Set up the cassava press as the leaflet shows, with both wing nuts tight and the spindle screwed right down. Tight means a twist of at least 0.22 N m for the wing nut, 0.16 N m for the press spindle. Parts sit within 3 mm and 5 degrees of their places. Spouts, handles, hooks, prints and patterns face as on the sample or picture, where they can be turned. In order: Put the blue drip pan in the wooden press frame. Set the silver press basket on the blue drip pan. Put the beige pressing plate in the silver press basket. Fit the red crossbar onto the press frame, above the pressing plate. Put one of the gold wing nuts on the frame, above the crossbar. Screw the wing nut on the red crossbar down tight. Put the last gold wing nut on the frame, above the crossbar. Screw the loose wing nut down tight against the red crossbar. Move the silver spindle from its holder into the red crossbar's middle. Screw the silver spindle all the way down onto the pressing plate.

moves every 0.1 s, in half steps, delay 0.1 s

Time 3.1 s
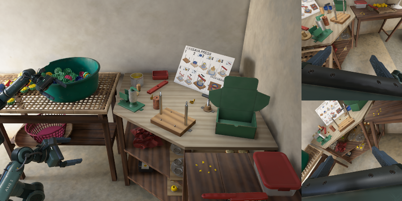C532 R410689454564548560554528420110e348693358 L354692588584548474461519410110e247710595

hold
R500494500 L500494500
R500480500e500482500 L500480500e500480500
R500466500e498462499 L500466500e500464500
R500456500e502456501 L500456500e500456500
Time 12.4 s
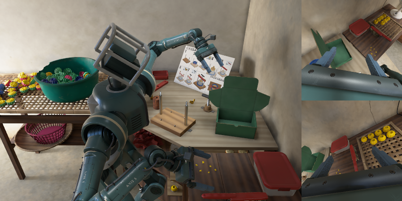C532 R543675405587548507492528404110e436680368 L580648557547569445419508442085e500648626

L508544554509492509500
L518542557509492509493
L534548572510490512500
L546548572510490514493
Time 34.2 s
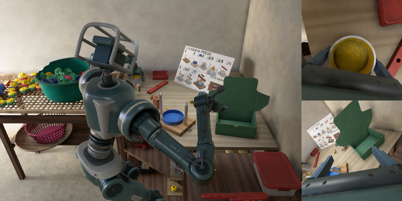C532 R574675518548548574571528436110e537680410 L465735704516593533590500457108e406662634

L500500500500500500460
L500500500500500500490
L500500500500500500490
L500500500500500500490
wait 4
L502484499
L505466493500502500500
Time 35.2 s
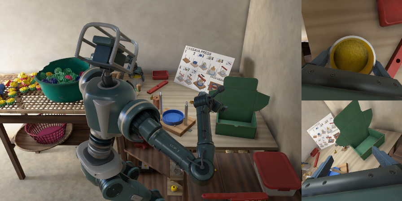C532 R574675518547548574571528436110e537680410 L465734704515593533591500458100e406662634

L524446473
L542434447500504500500
L555440431500506500500
L560454423500506500500e504478500
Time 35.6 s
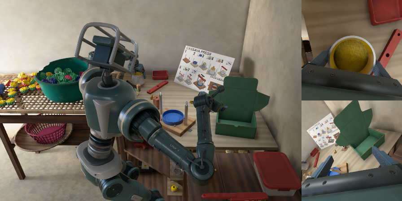C532 R574675518548548574571528436110e537680410 L470725697516593533590500456100e404658633

L565466419499506498500e512478500
L566470416499506498500
L566474416500504500500
L567476418500504500500
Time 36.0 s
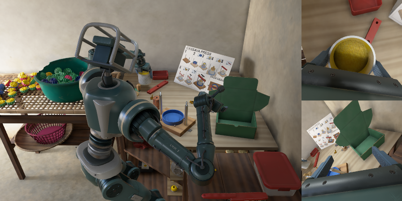C532 R574675518548548574571528436110e537680410 L484717680518593532588500452100e406654633

L566480416500506500500
L566480416500506500500e546480500
L566482416500506500500e554478498
L567484415500506500500e557482496
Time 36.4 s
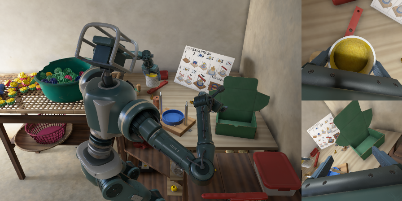C532 R574675518548548574571528436110e537680410 L496713664518593532586500450100e415651633

L565484414e561484494
L564486412499504498500e563484490
L561488412499506498500e566484487
L560488410500506500500e568486483
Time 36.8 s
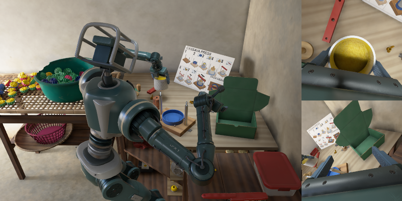C532 R574675518548548574571528436110e537680410 L513709642520593531584500446100e428647632

L557488409500506500500e568484478
L552492408500506500500
L545494404500506500500
L541498400500506500500
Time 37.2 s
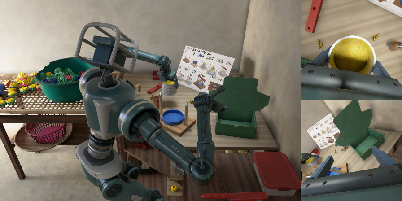C532 R574675518548548574571528436110e537680410 L526708622521593530582500443100e444644627

L533504398
L524508395499504498500
L511514396499506498500e550492466
L496518397500506500500
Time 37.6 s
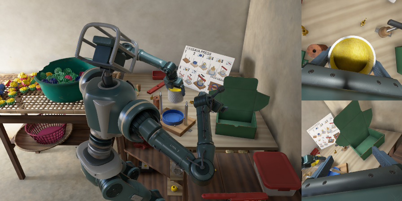C532 R574675518548548574571528436110e537680410 L533709599522593530580500440100e458643620

L479524404498506501500
L469530414498506501500
L469524439
L474516462500502500500
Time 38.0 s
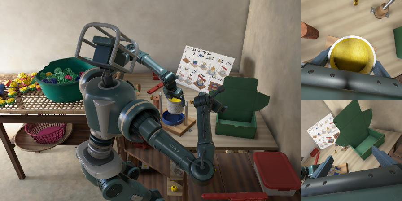C532 R574675518548548574571528436110e537680410 L531714580523593528577500437100e466644614

L486506483
hold
L500498500
hold
hold
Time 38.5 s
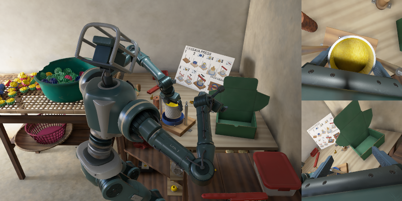C532 R574675518547548574571528436110e537680410 L527717573524593528576500436100e468644613

L500502500
L500508500
L500518500
L498526501
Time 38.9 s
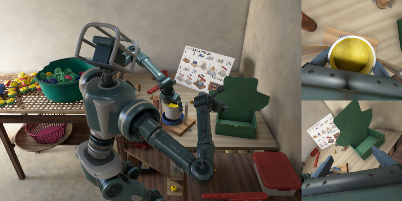C532 R574675518547548574571528436110e537680410 L527719573524593528577500436100e468645613

L497526499
L497524499
L500518500
L500512500
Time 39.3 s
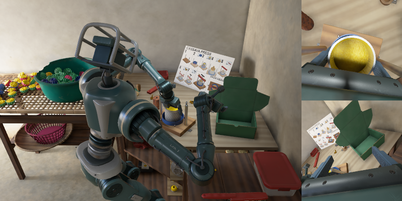C532 R574675518547548574571528436110e537680410 L527725573524593528576500436100e469648613

L499504498
hold
hold
L500502500498500501510
hold
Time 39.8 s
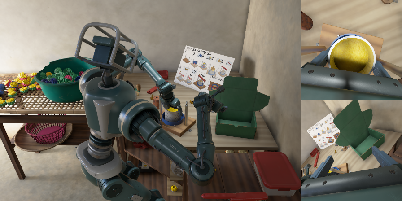C532 R574675518548548574571528436110e537680410 L527726573524593528576500436100e469649613

hold
hold
hold
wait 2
L495486496
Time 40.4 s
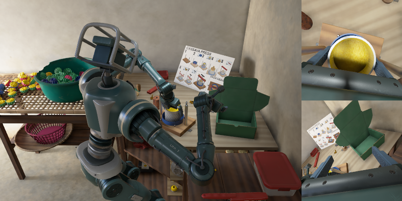C532 R574675518547548574571528436110e537680410 L527726573523593528576500436110e469650613

L491468491
L487448484e496464493
L486434483502500499496
L489418488500498500500
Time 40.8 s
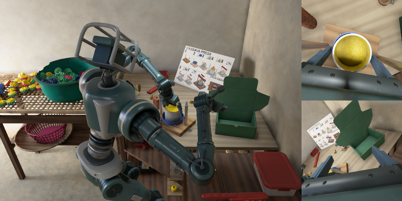C532 R574675518547548574571528436110e537680410 L525720571523593528577500436110e468645613

L491408500498496501496
L490400510497494504500
L486398517497494504496
L477402529498494501500
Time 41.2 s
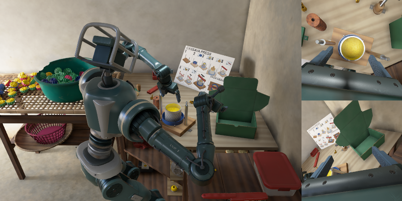C532 R574675518547548574571528436110e537680410 L522697571522594527579500438098e463635613

L468412541498494501496
L457430558496496502500
L448450572497496504495e417486536
L441476580499494503500e412502539
